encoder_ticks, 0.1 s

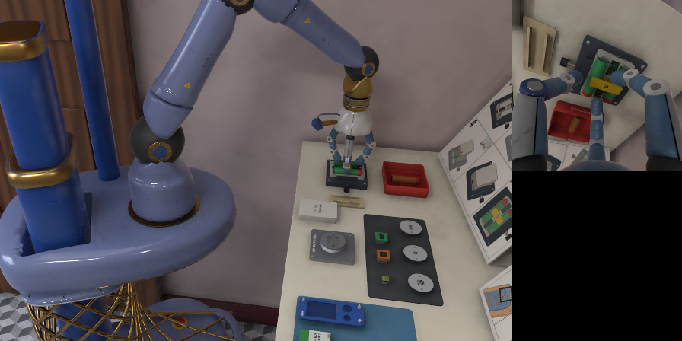R joints -1 23 0 104 1 52 -60, 508 14 54, 1 2 -100, 50 87 2, 42, tips 0 -30 147, 25 15 146, -25 14 147. Torso joints 418. Base. Camera 30 -908 681, 22 81 -54, 97 -25 2
2038,2312,2052,3235,2063,2637,1367,42,0,-30,147,25,15,146,-25,14,147,418,0,0,2048

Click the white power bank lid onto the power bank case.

2050,2273,2042,3267,2067,2643,1377,72,0,-46,147,40,23,146,-40,22,147,418,0,0,2048
